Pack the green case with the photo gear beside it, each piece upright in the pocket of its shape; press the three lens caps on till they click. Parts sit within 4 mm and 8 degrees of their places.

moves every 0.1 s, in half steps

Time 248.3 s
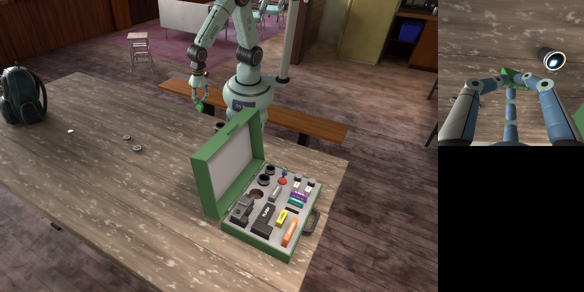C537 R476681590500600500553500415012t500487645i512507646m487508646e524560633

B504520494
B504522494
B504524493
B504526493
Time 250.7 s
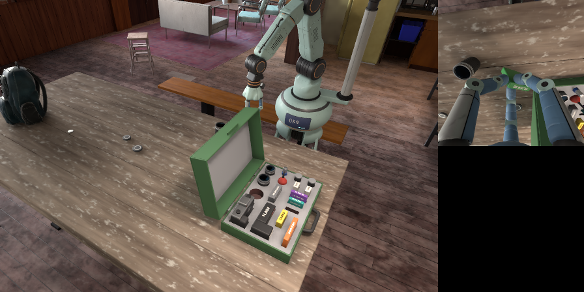C537 R544681557500600500538500407012t500487645i512507646m487508646e598560592

B507539489
B507538490
Rm515496492 B507537490
B507536490
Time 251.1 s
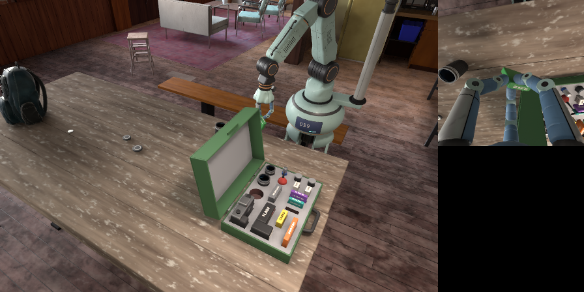C537 R555681550500600500535500406012t500487645i512507646m487508646e611560583

B506534490
Rm516496492 B506534491
B506532491
Ri485497493 B506531491
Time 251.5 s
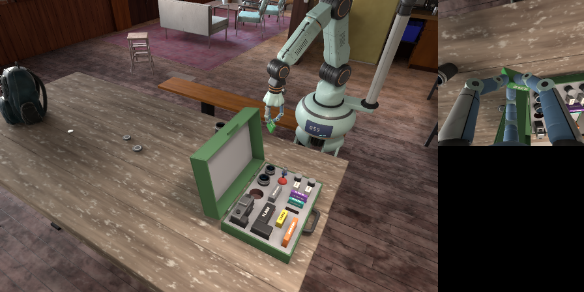C537 R565681544500600500532500405012t500487645i512507646m487508646e623560574

Rt500504498 B505530492
B505528493
B505526493
B505525493
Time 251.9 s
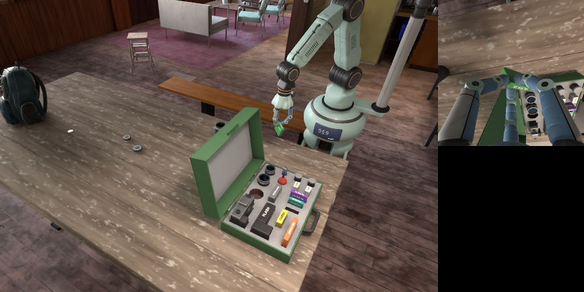C537 R574681537500600500530500405012t500487645i512507646m487508646e632560567

B504523494
B503521494
B503519494
B503516495
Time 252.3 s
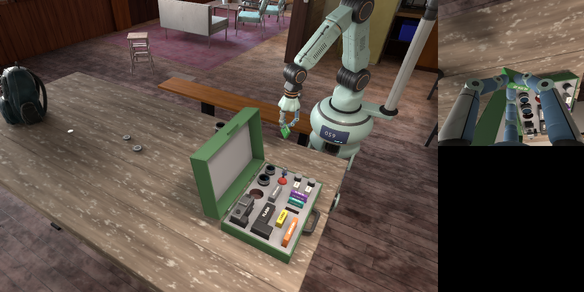C537 R581681533500600500528500404012t500487645i512507646m487508646e639560562

B503514496
B502513497
B502511497
B502508498
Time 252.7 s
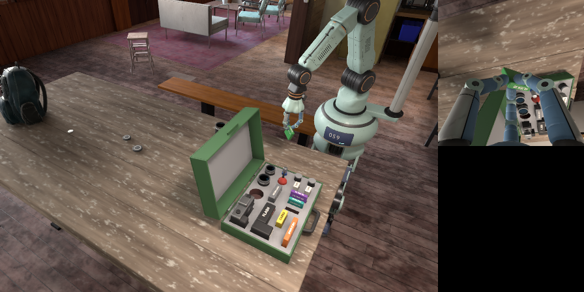C537 R585681530500600500527500404012t500487645i512507646m487508646e643560558

B501506498
B500504499
Ri485497492
hold
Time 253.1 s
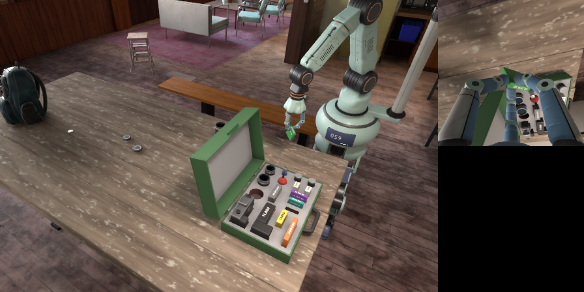C537 R586681529500600500527500404012t500487645i512507646m487508646e644560557

hold
hold
hold
hold
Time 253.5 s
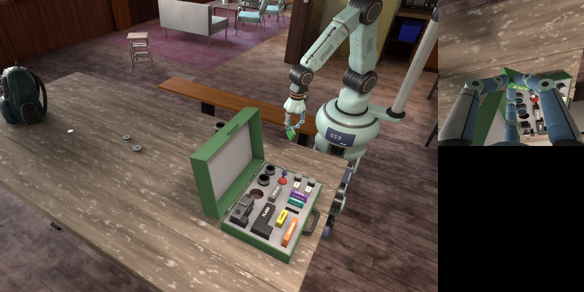C537 R586681529500600500527500404012t500487645i512507646m487508646e644560557

B505500508
B514500524
B524501541
B531502555
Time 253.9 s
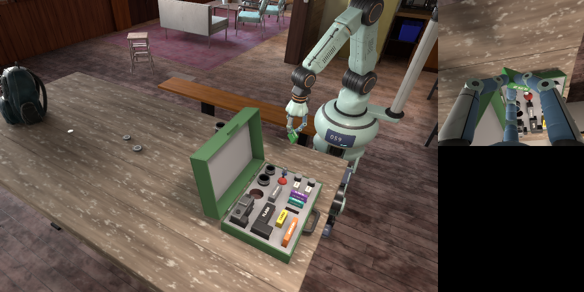C537 R587681519500600500533500406012t500487645i512507646m487508646e643560550

B535503562
Rt500503499 B536503564
B533503558
B528502548
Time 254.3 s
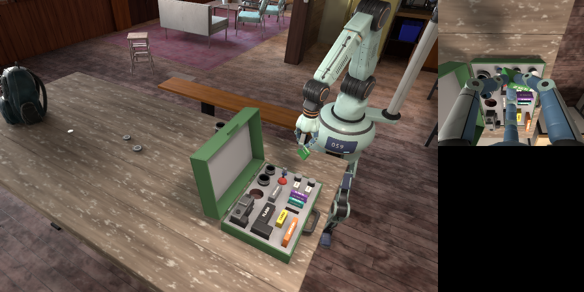C537 R592681490500600500550500413012t500487646i512507646m487508646e642560532

B519501532
B507500514
hold
hold
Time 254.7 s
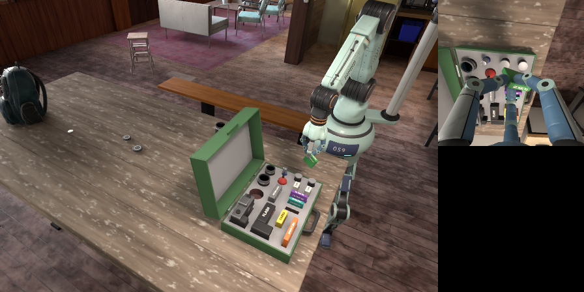C537 R595681481500600500555500417012t500487646i512507646m487508646e642560525

hold
hold
hold
hold
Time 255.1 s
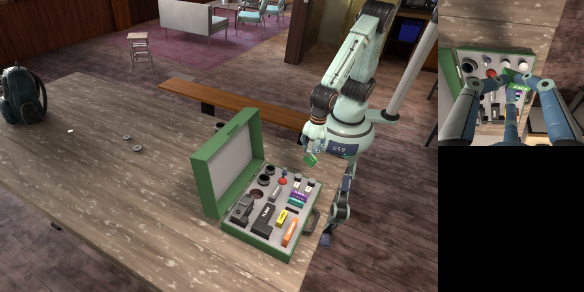C537 R595681481500600500555500416012t500487646i512507646m487508646e642560526

R501478502
R499460498499498498500
R493460485497492492500i485497493
R482474470496484489500
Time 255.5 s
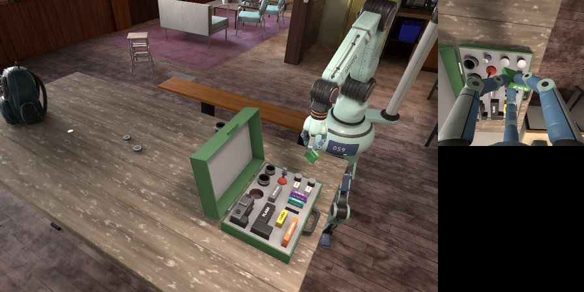C537 R595676480501600500556499417012t500487646i512507646m487508646e643559528

R464498445493478485500
R450520422490474482500
R440534410490476482500
R437540407488478483500
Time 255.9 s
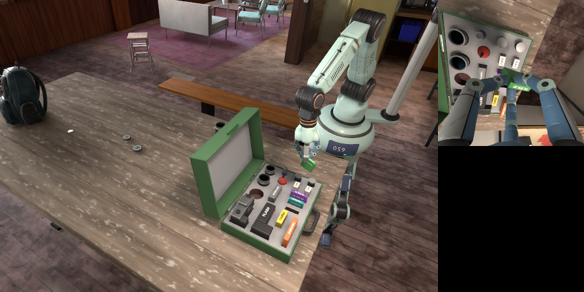C537 R585677464515599495570486430012t500487646i512507646m487508646e630569517

R437544407487478486500
R439546407487478486500
R448548414487480486500
R459554427485480488500
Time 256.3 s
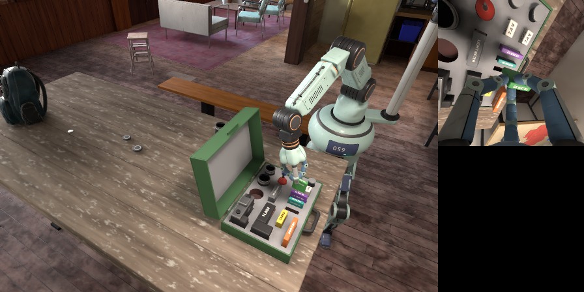C537 R574686447527596491577473442012t500487646i512507646m487508646e614590503

R474564454489486491500
R489570479492494496500
R496560493496498499500
R500544500
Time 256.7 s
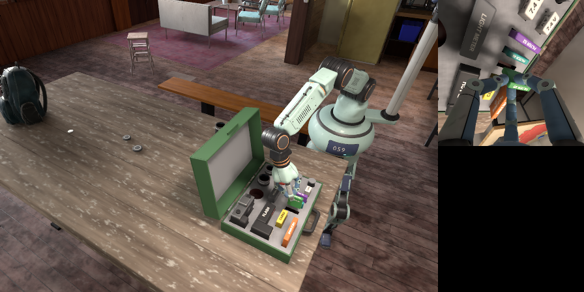C537 R569701438533593488580465451012t500487646i512507646m487508646e607604498

R500524500
hold
hold
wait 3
R499500503
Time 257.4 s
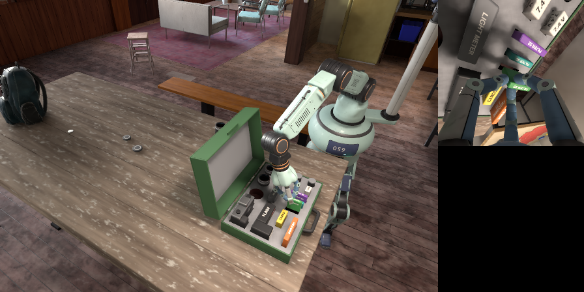C537 R569704438533594487580465451012t500487646i512507646m487508646e607605498

hold
hold
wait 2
R500504500501502502500
R500506500
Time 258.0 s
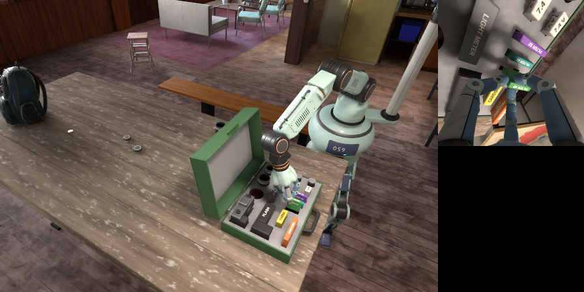C537 R569704439532594487580466451012t500487646i512507646m487508646e607605498

R500506500501502502500
R498508501501502502500
R498508501
R500510500
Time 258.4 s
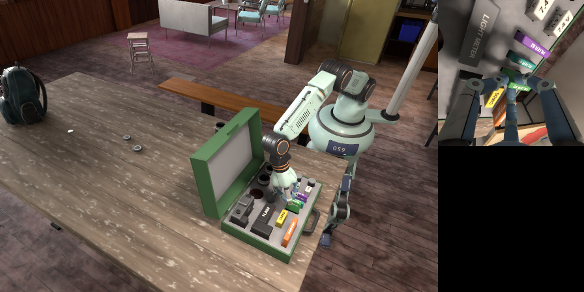C537 R569705439531594487580467450012t500487646i512507646m487508646e607605498

R500510500
R500510500
R500508500
R500508500
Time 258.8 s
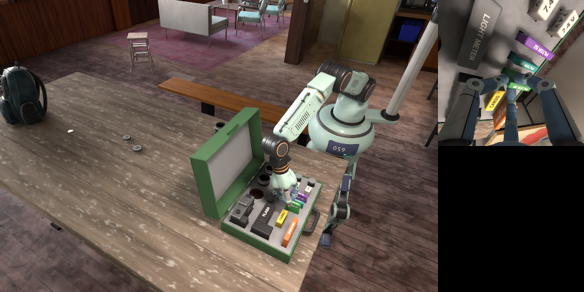C537 R569708439531594487580467450012t500487646i512507646m487508646e606606497

R500510500
R500510500
R500510500
R500510500
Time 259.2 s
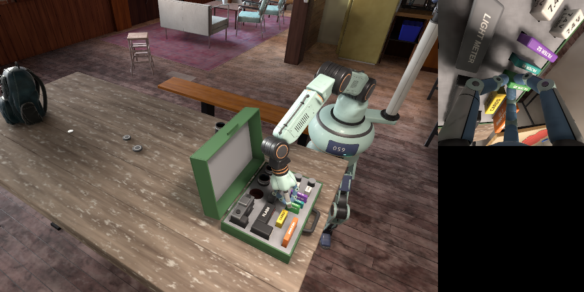C537 R569710439531594487580467450012t500487646i512507646m487508646e606607497

R500510500
R499506498
hold
R500500500
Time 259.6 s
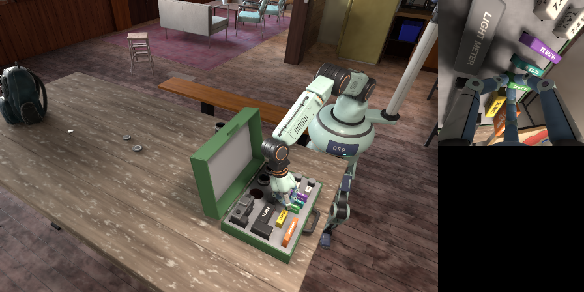C537 R569711438531594487580467450012t500487646i512507646m487508646e606608496

hold
hold
Rt500502499i492498497m509498496
Rt500499500i499500500m501500500
Rt500498500i502501500m498501500
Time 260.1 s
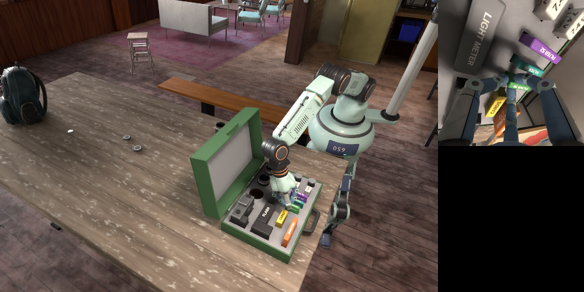C537 R569711438531594487580467450014t500486646i513508647m486508646e606608496

Rt500497500i502502500m498501500
hold
hold
R496490501
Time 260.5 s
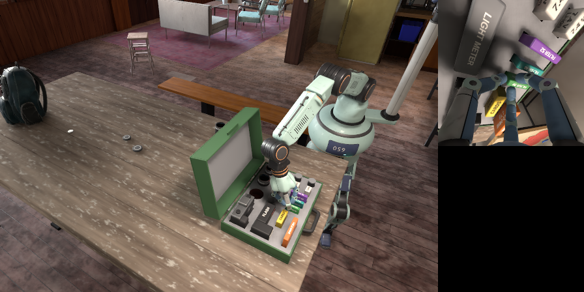C537 R569711438531594487580467450018t500484646i515509646m485509646e606608496

R491472505500502500500t500498500i501500500
R489460512501504502500t500487501i511506500m490506500
R492458520503504501500t500476501i521512500m479512500
R501454540504506501500t500478500i520511500m480511500
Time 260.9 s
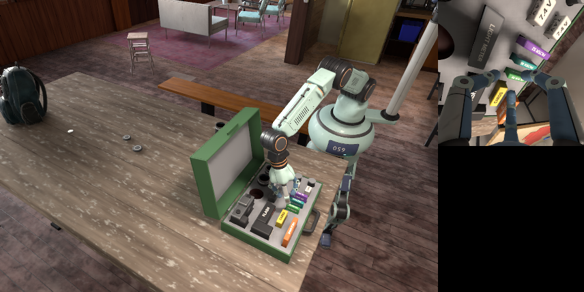C537 R567703442530595487579468447050t500466647i528517647m472516647e606603499

R510454568505508503500t500486500
R518452591506508504500
R522452602506508504500
R521456607505508503500
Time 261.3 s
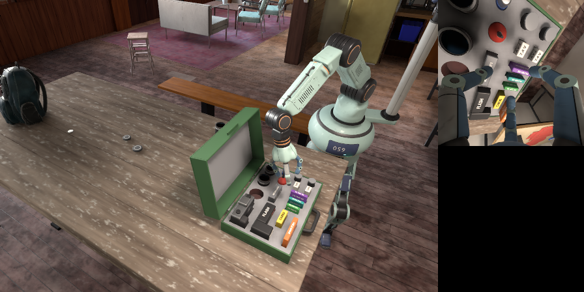C537 R570694459526596488576472442069t500457647i537521647m463521646e613585509

R519460612505508503500
R513466612508508504500
R504470613508510504500
R495476616507510502500
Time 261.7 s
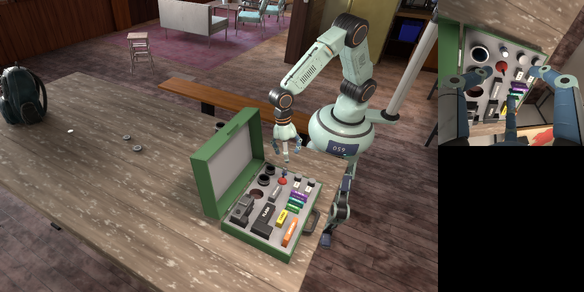C537 R573686483523597489572476435069t500457647i537521647m463521646e620572522

R489480616507510502500
R484486615506512504500
R480490615506512504500
R473492615508512504500
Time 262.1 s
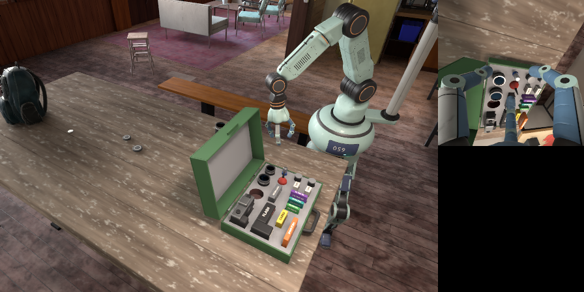C537 R569682512519598491566480428069t500457647i537521647m463521646e623566533

R468494612508512504500
R462498612508512504500
R456502612506512504500
R447506607506514504500
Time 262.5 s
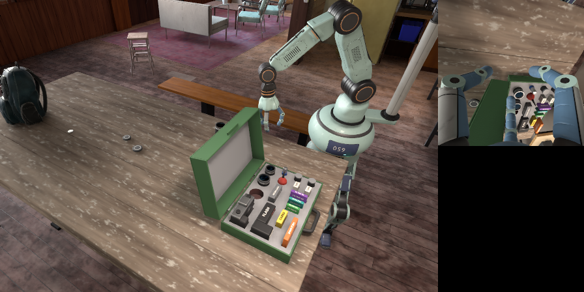C537 R562682533516598492560484422069t500457647i537521647m463521646e620565541

R441508600506516506500
R433514595508516506500
R424518587508518506500
R414522578506518506500
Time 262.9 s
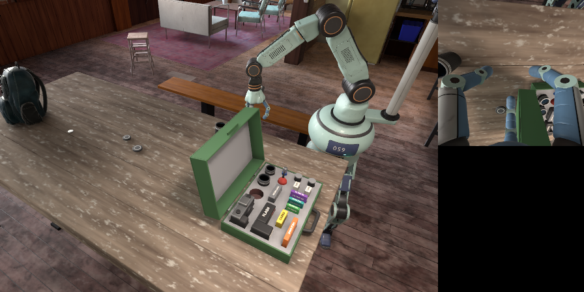C537 R545685555511599495549490413069t500457647i537521647m463521646e610570549

R406526566506518506500
R399530557505520509500
R396532548505520509500
R396534544505520509500
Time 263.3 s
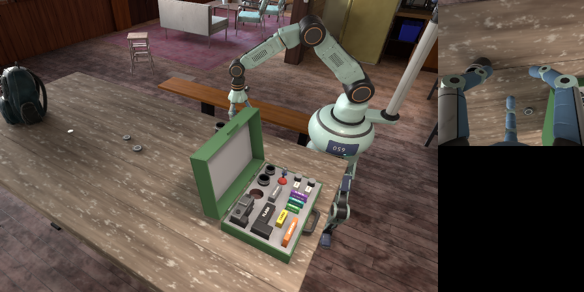C537 R524691567506600497536495407069t500457647i537521647m463521646e596581556

R398538541505520509500
R408536535504518507500
R427532527503514508500
R451532519502510506500
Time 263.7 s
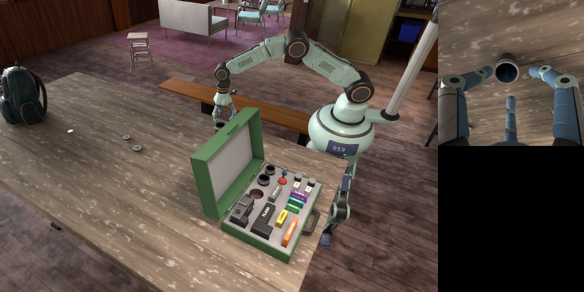C537 R507698575502600499525499403069t500457647i537521647m463521646e584597561

R477532508501506504500
R492526501501502504500
hold
R500504500
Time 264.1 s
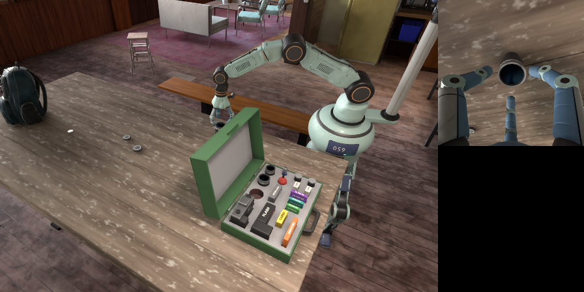C537 R505702575500600500523500403069t500457647i537521647m463521646e582601561

hold
hold
R502512499
R504524499500502500500
R503532497
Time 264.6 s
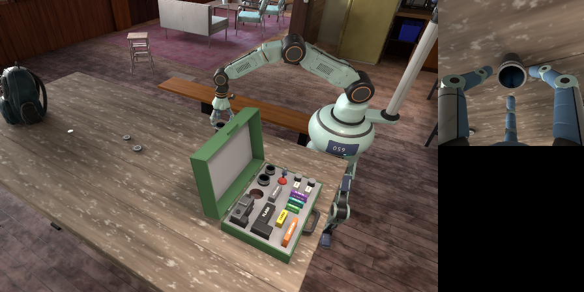C537 R505704575500600500523500403069t500457647i537521647m463521646e582602561

R501534497
R500528500
R500522500
R500512500
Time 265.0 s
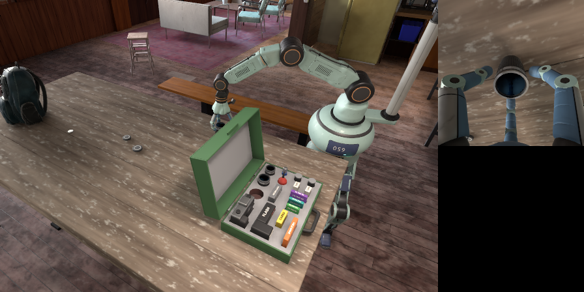C537 R505711575500600500523500403069t500457647i537521647m463521646e580605561

hold
hold
Rt500505500i496498500m504498500
hold
Rt500505500i496497500m504498500
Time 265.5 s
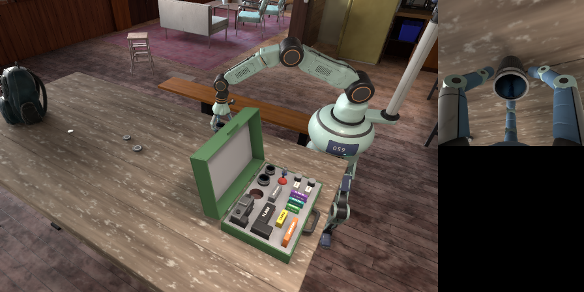C537 R505712575500600500523500403064t500461647i534520647m465520646e580605561

Rt500506500i496497500m504498500
Rt500506500i496497500m504498500
Rt500506500i495498500m504498500
Rt500500499i495498500m499500500
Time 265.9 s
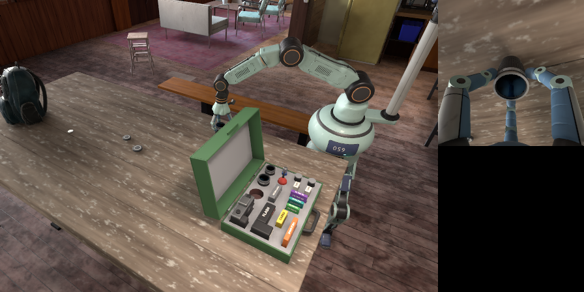C537 R506711575500600500523500403055t500465647i530517647m468519647e580605561

Rt500507498i492496498m508495498
Rt500514495i484491494m516490494
Rt500520493i478487490m523486490
Rm522487491
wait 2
R500478500500498500500
R501456497500496500500
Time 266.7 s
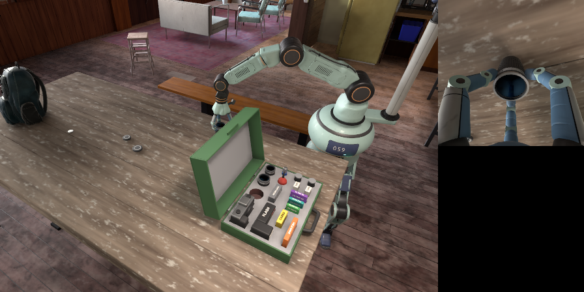C537 R506711575500600500523500403052t500467646i529517646m470518646e580605561

R514446491501494502500
R534442482500490500500
R561438469500488500500
R582440455500486500500
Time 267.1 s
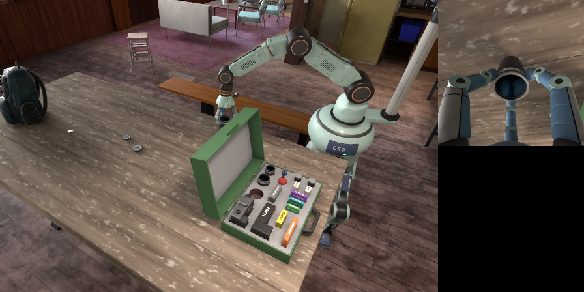C537 R513698571499600500530500404052t500467646i529517646m470518646e588592558

R595444449502486499500
R597446448502486499500
R600448445502486499500
R601450443502486499500
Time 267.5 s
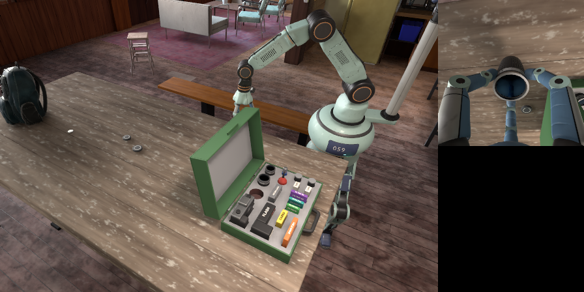C537 R533687560498600501540502408052t500467646i529517646m470518646e605573550

R595452438501484497500
R591454431499484498500
R586460424499484498500i480486491
R582462417501482497500
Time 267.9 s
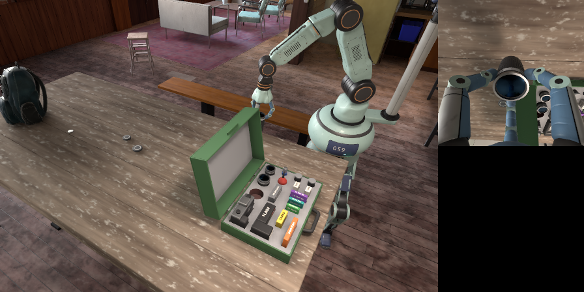C537 R551679547497600502549503413052t500467646i529517646m470518646e624562544

R570468409501478497500
R556476399499478498500
R541486389499476498500
R526492383499474498500
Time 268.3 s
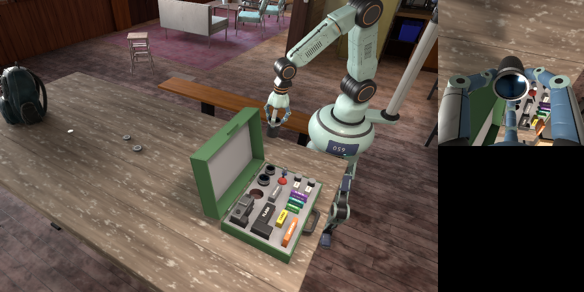C537 R566673523497600503564504423052t500467646i529516646m470518646e636558538

R506500382499474498500
R489506379499474496500
R471510383497474497500
R458514390497472499500
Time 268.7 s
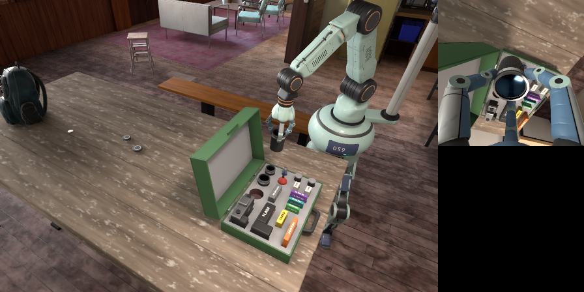C537 R565674498499600503578503437052t500467646i529516646m470518646e631563529

R449518393497472499500
R441522393497474499500m520486492
R437524401497476499500
R436528404496474499500
